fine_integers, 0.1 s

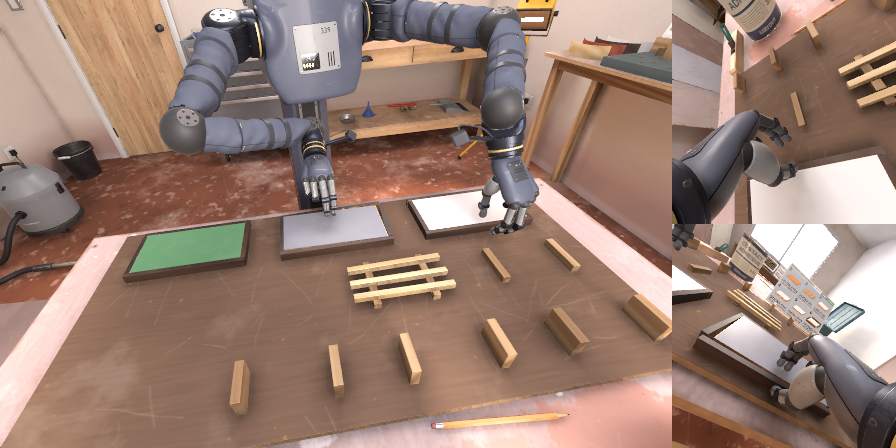R 438 -108 39, 42 -9 -90, 88 -21 43, 31, tips 15 24 124, 24 70 125, 7 70 126, -10 40 66, -21 39 59. L 661 179 63, -21 -1 -98, -98 -3 21, 31, tips 15 -24 124, 24 -70 126, 6 -70 125, -10 -40 66, -22 -39 60. Base. Camera 1025 -285 482, -74 24 -63, 36 93 -6
43769,-10831,3886,21660,17190,3971,3123,1472,2357,12397,2356,6963,12539,663,6996,12551,-985,4011,6603,-2105,3876,5931,66055,17923,6293,21410,-20764,-2114,3086,1524,-2375,12449,2396,-6966,12561,632,-6956,12535,-961,-4041,6585,-2153,-3881,6001,0,0,0

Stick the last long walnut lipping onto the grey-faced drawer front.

44044,-11003,3892,21660,17191,3967,3160,1478,2364,12396,2369,7016,12562,676,6971,12550,-990,4011,6619,-2161,3884,5934,66057,17928,6291,21411,-20764,-2116,3064,1555,-2451,12471,2395,-6980,12564,551,-6920,12532,-964,-4032,6579,-2138,-3863,5939,-4,-1,-4
